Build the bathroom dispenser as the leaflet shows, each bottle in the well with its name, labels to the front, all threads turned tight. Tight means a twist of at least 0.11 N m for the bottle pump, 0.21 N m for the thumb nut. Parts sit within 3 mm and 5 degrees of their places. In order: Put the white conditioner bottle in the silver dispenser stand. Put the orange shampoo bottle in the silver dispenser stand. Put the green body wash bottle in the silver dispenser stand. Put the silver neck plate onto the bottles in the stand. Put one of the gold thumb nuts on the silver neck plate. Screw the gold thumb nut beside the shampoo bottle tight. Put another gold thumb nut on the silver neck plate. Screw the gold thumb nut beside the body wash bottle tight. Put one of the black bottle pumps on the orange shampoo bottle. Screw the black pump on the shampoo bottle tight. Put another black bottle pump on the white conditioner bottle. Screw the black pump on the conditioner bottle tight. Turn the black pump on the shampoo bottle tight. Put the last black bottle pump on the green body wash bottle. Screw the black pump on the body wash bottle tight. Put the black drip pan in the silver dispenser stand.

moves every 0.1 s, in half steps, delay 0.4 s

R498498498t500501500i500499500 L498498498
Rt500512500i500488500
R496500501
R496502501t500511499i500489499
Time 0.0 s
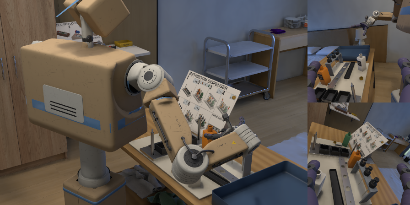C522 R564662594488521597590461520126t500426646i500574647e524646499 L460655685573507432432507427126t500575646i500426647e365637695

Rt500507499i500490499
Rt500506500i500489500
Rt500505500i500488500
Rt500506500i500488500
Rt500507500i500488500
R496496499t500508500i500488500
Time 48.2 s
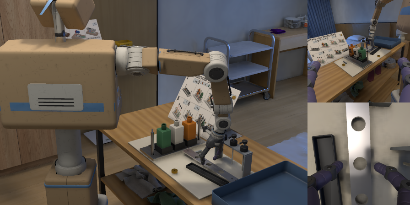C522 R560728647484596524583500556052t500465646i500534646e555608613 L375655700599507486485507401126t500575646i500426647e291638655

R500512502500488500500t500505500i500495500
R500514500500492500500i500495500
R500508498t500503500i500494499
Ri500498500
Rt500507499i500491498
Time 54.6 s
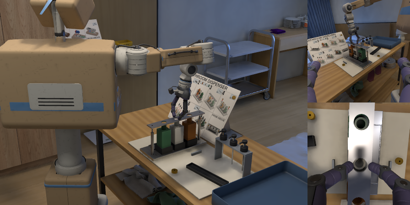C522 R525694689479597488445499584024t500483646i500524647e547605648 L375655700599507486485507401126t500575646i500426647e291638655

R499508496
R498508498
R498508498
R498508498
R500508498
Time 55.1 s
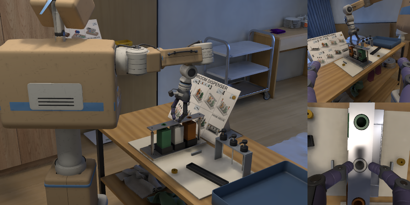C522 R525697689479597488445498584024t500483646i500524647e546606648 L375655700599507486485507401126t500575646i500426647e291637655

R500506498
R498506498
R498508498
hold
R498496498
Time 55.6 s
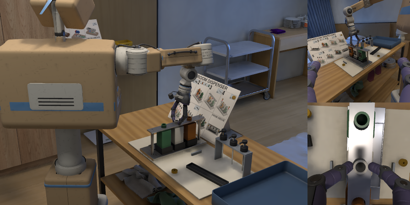C522 R525700689479597488445499584024t500483646i500524647e546608649 L375655700599507486485507401126t500575646i500426647e291637655

hold
hold
hold
hold
hold
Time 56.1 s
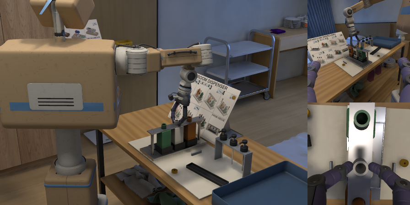C522 R525701689479597488445499584024t500483646i500524647e546608649 L375655700599507486485507401126t500575646i500426647e291637655

hold
Rt500526486i500459478
Rt500509495i500479492
Rt500492500i500500499
Rt500488501i500506500
Rt500487501i500509501
Rt500492501i500507501
Rt500498500
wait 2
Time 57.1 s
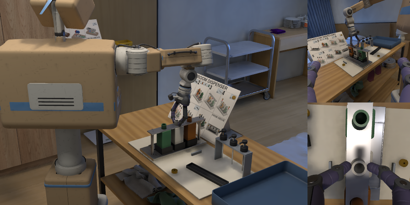C522 R525701689479597488445498584034t500474646i500525646e546608649 L374655700599507486485507401126t500575646i500426647e291637655

hold
hold
R499498496
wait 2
R500484498500508502500
R500470500498516502500
R495460503497524505500
R484460510495530507500
R475468516496534509500e500486508
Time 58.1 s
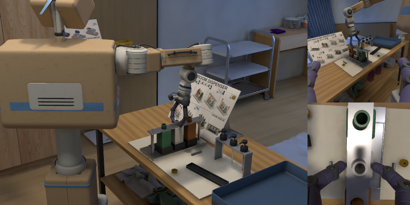C522 R525701689479597488446498584043t500470646i500529647e546608649 L374655700599507486485507401126t500575646i500426647e291637655

R466478522496536509500
R461492529496538511500
R463506535496538511500
R466518542498538511500
R474526547500538510500
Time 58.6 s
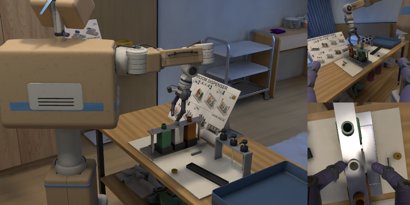C522 R522693691472596491466498594043t500470646i500529647e547605648 L374655700599507486485507401126t500575646i500426647e291637655

R481536551502536510500
R487542552502536510500
R489550552502538510500
R492556549504538509500
R496560546504538509500
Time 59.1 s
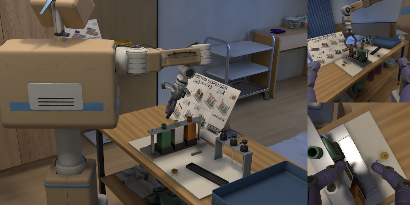C522 R513696703461592501503500600043t500470646i500529647e543610653 L374655700599507486485507401126t500575646i500426647e291637655

R497562540506538509500
R497558531506538509500
R497550523506534507500
R497536513505528505500
R495524507505520503500
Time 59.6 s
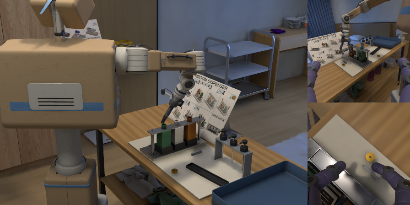C522 R511711717456588516535501594043t500470646i500529647e538622657 L374655700599507486486507401126t500575646i500426647e291637655

R498510500504512501500
hold
R500498498
hold
hold
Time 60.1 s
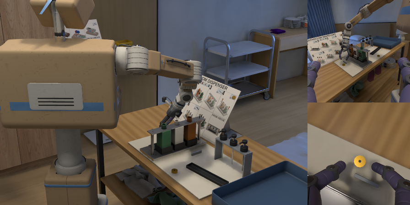C522 R510722723457585529557501582043t500470646i500529647e536629655 L374655700599507486485507401126t500575646i500426647e291637655

R496512499
R492530502
R489540505
R487538505
R488534503
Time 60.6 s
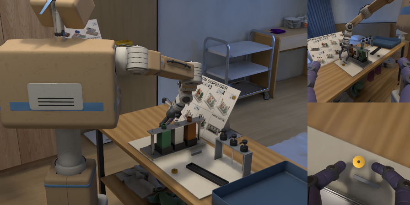C522 R510722723457585530558500582043t500470646i500529647e537629655 L374655700599507486485507401126t500575646i500426647e291637655

R492526502
R496512501
hold
hold
Rt500506500i500495500
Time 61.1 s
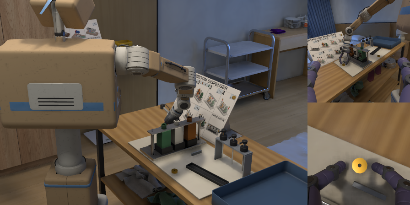C522 R507732724457585530558500582043t500470646i500529647e528637659 L374655700599507486485507401126t500575646i500426647e291637655

hold
hold
Rt500506500i500495500
Rt500506500i500495500
Rt500506500i500495500
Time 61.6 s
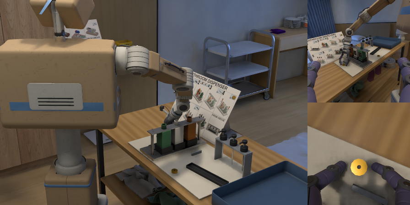C522 R507734725457585531558500582038t500473646i500527647e528637660 L374655700599507486485507401126t500575646i500426647e291637655

Rt500507499i500495500
Rt500507499i500494500
Rt500507499i500494500
Rt500505498i500495498
Rt500510496i500486494
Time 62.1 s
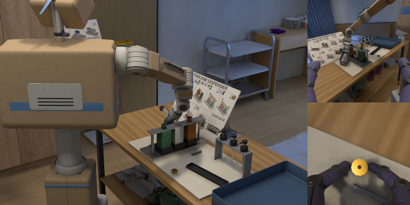C522 R507734725457585530558500582026t500478647i500521647e528637660 L374655700599507486485507401126t500575646i500426647e291637655

Rt500516493i500477490
R501496496t500517493i500476489
R505482497500502500500t500517493
R511464495500504500500t500512496i500483494
R523440493502506500500t500508498i500489497
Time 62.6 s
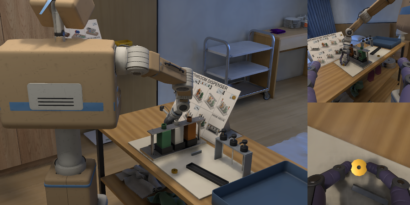C522 R507734725457585530558500582021t500481646i500518646e528637660 L374655700599507486485507401126t500575646i500426647e291637655

R539422489500508502500
R554414486500508502500t500509497i500487496e549444471
R567414481500506500500t500510496i500484494
R575418479500504500500t500512495i500482493
R577424477498504502500t500513495i500480492
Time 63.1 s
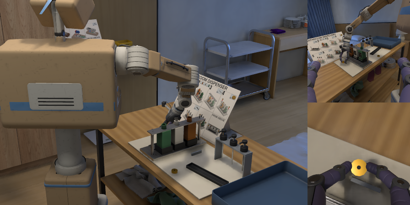C522 R512723724459585533561500579021t500481646i500519647e536631654 L374655700599507486485507401126t500575646i500426647e291637655

R580426474t500515494i500477490
R580432472500502500500t500516493i500475489
R582442465500506500500
R579454460500510500500
R569474460500512500500
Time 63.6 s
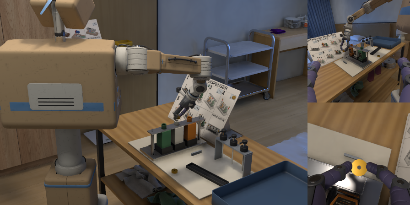C522 R531703719460585534565500576020t500482646i500519647e546618645 L375655700599507486485507401126t500575646i500426647e291637655

R558492465500516500500t500513495i500479491
R537504473500516500500t500508497i500486495
R521504483500512500500t500507498i500488496
R506500490500506498500
hold
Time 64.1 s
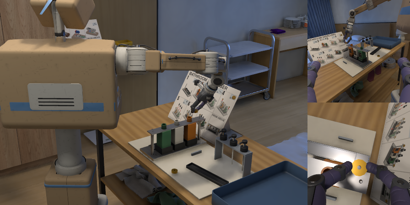C522 R551694710463585538572500570020t500482646i500519647e551613637 L375655700599507486485507401126t500575646i500426647e291637655

hold
hold
hold
R497498497
hold
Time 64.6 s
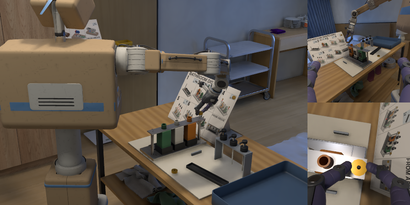C522 R554695708466585540576500565021t500481646i500519647e552612634 L375655700599507486485507401126t500575646i500426647e291637655

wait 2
R496498499
R496502499500500502500
R496506499
R498508498
R497506497
R497506497
R497506497
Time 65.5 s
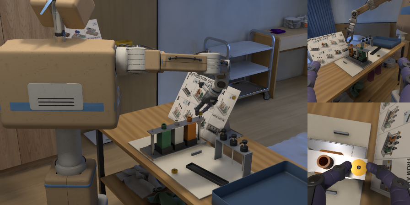C522 R554696708465585540576500565021t500481646i500519647e551613635 L375655700599507486485507401126t500575646i500426647e291637655

R498506498
R498504498
hold
R498496498t500510496i500485494
Rt500511496i500484494
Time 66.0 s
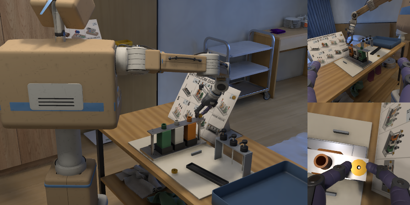C522 R554699708465585540576500565021t500481646i500519647e551614636 L375655700599507486485507401126t500575646i500426647e291637655

hold
R497496497
hold
hold
Rt500510496i500486495
Rt500504499i500494499
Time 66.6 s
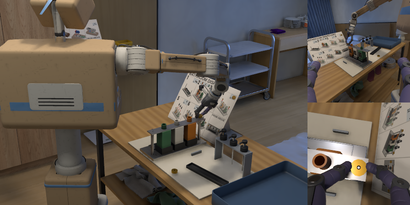C522 R554699708465585540576500565021t500481646i500518646e551615636 L375655700599507486485507401126t500575646i500426647e291637655

Rt500499500i500501500
Rt500497500i500503500
Rt500495500i500504500
Rt500494500i500506500
Rt500496500i500504500
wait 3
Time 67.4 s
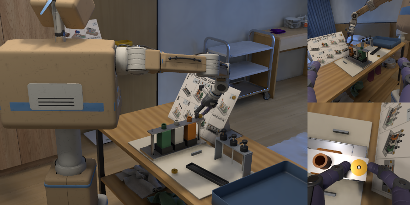C522 R554699708465585540576500565031t500476646i500523647e551614636 L375655700599507486485507401126t500575646i500426647e291637655

R498496498498500498500
R496496499490500492500
R494498499480500482500
R494498501474500475500
R494496501472500474500
R494496501470500474500
R494498501470500474500
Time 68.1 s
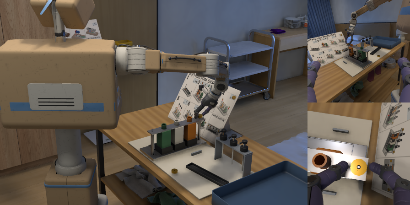C522 R554700708468588536576501565035t500474646i500525647e550614639 L375655700599507486485507401126t500575646i500426647e291637655

R494498501469500472500
R496498499469498472500
R498498498481464480500
R497498497493420489500
R499498494499396496500
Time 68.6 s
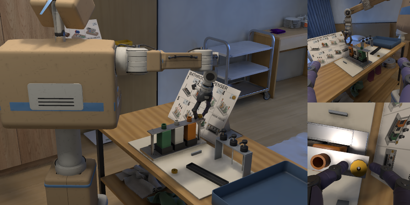C522 R554700708489599512576500565035t500474646i500525647e542612654 L375655700599507486485507401126t500575646i500426647e291637655

R499498494500386498500
R497498497500386500500
R498498498500388500500i500499500e492484510
R498498498500388500500
R498494498500386500500
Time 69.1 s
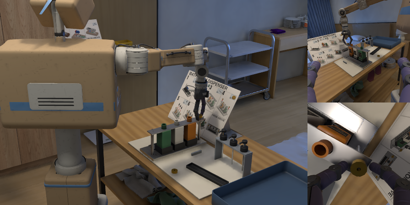C522 R554700708500600500528500596035t500474646i500526647e538610661 L374655700599507486485507401126t500575646i500426647e291638655

R497496497500388500500
R499496496502388500500
R499496496502386500500
R499496496500386500500e494500508
R497498495500386498500
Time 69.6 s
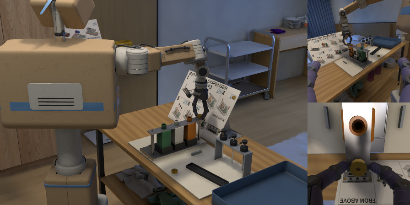C522 R554700708500600500433500574035t500474646i500525647e537607662 L374655700599507486485507401126t500575646i500426647e291637655

R500498490500386498500i500495499e499506504
R504498483498388498500i500492498e495506503
R507500478498386498500i500491498e497508507
R509502477497384497500i500492498e495508505
R512504481499386496500i500492499e497506503
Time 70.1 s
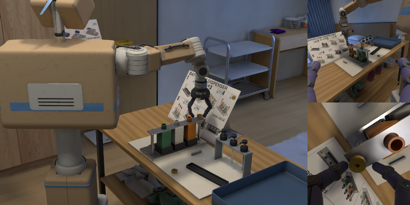C522 R552700711500600501402500481040t500474646i500531648e537605662 L374655701599507486486506401126t500575646i500426647e291638655

R515506486499388496500i500495499e495504505
R507504496500384500500i500500501e492504508
R498498500500386500500i500503501e492504510
R496494499500384500500i500504501
R495496497500388500500i500504501e493502506
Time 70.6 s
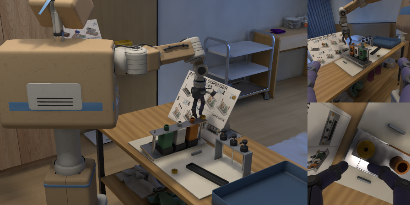C522 R553700708500600500464500407030t500474646i500521645e538606661 L374655700599507486485507401126t500575646i500426647e291637655

R497496497500388500500
R499498496500388500500e495502505
R500498498502388500500 Le503498505
R499498496500424500500
R500496498500464500500
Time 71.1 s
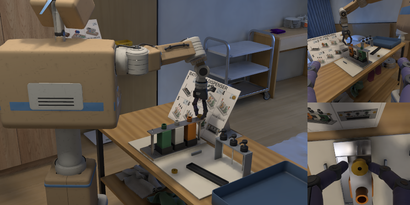C522 R553700708500600499561500421034t500474646i500524646e537605662 L374655700599507486485507401126t500575646i500426647e291638655

R499498496500492500500
hold
Rt500504500i500496500
Rt500506500i500495500
Ri500495500
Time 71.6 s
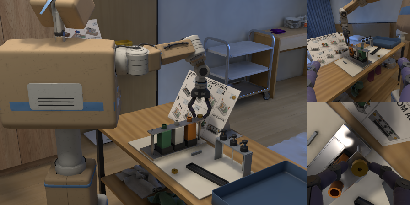C522 R554700708500600500597500476034t500474646i500525647e537604662 L374655700599507486485507401126t500575646i500426647e291637655

Rt500506500i500495500
Rt500506500i500499500
Rt500502499i500497499
Rt500507497i500487496
Rt500513494i500478491
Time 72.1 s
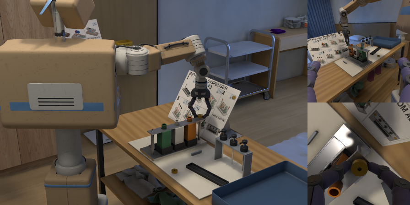C522 R554700708500600500597500475025t500480646i500521647e537604662 L374655700599507486485507401126t500575646i500426647e291637655

R499498496500502500500t500516493i500475489
R499498496500536500500i500476490
R497496497500582500500t500516493
R497496497500608500500
R497496497500614500500
R497496497500614500500
R497496497502614500500
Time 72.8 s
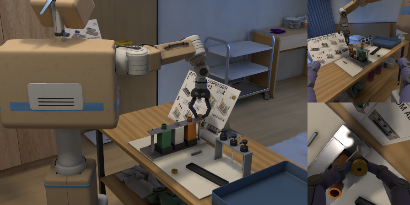C522 R554700708500600500591500459021t500482646i500519646e537605662 L374655700599507486485507401126t500575646i500426647e291637655

R497496497500612500500
R495496497500614500500
R495496497500616500500
R495496497500612500500
R495496497500614500500
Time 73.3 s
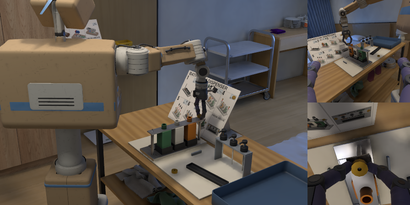C522 R554700708500600500512500401021t500482645i500519646e538609661 L375655700599507486485507401126t500575646i500426647e291638655

R495496497500614500500e493506506
R495496497500614500500
R496496499500616500500e494496508
R496496499500612500500
R496496499502612498500
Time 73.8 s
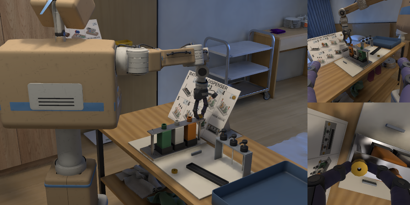C522 R554700708500600500422500438020t500482646i500519646e537612661 L375655700599507486485507401126t500575646i500426647e291637655

R496496499502612498500e497502505
R496496499500612500500
R496496501500614500500e490496510
R496496501502612500500
R498496498502614500500e498502502
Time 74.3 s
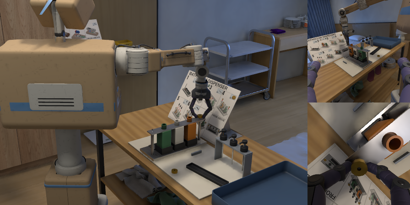C522 R554700708500600500407500536020t500482646i500519646e538612660 L375655700599507486485507401126t500575646i500426647e291637655

R498496498502612500500e497500505
R498496498500614500500
R498496498500614500500e492500508
R498496498502616500500
R498496498502614500500e498500502
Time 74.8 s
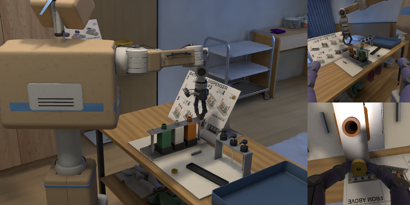C522 R554700708500600500482500598020t500481646i500518646e537612661 L374655700599507486485507401126t500575646i500426647e291637655

R498496498502616500500
R498496498500612500500
R498496498500578500500
R497496497502534500500
hold
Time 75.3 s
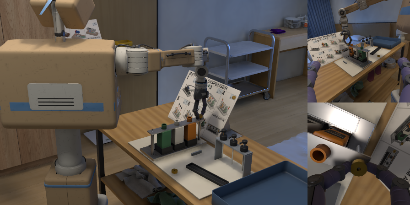C522 R554700708500600500575500567021t500481646i500518646e537612661 L375655700599507486485507401126t500575646i500426647e291638655

hold
Rt500514495i500480492
Rt500506498i500491497
Rt500499500i500501500
Rt500497500i500503500
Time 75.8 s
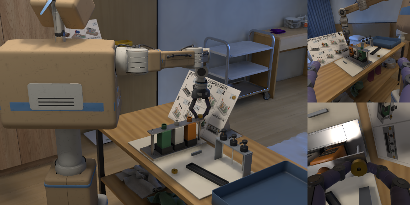C522 R554700708500600500596500527021t500482646i500519646e538613660 L375655700599507486485507401126t500575646i500426647e291638655

Rt500495500i500504500
hold
Ri500503500
R499496496
Rt500499500
hold
R499498494500496500500t500499500
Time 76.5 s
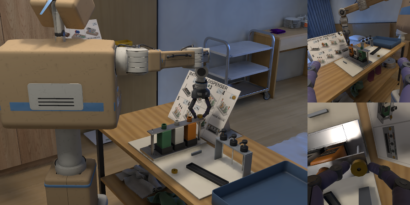C522 R554700708500600500596500527031t500476646i500523647e538613660 L374655700599507486485507401126t500575646i500426647e291638655

R499498494500462500500
R499496494500420500500
R497496497500396500500
R497496497500386500500
R497496497500384500500e494486508
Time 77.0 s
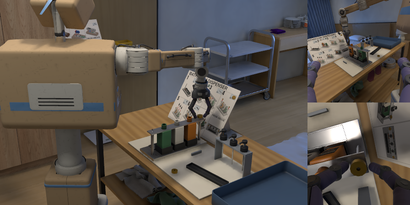C522 R554700708500600500593500537033t500475646i500525647e538613660 L374655700599507486485507401126t500575646i500426647e291638655

R497496497500386500500
R497496497500386500500
R497498497500384500500
R499498496500386500500
R497498497500386500500
